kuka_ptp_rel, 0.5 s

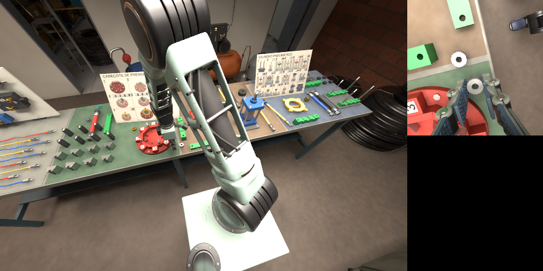R joints -28 33 -4 120 5 27 -70, 406 174 60, 0 0 -100, -100 0 0, 23. Torso joints 436. Base. Camera -10 116 702, 56 -15 -82, -26 -97 0

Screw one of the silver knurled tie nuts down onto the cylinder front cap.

PTP_REL {A1 11.20, A2 -10.06, A3 -1.00, A4 2.72, A5 -1.62, A6 7.35, A7 -16.51}
GRIP(12.7)
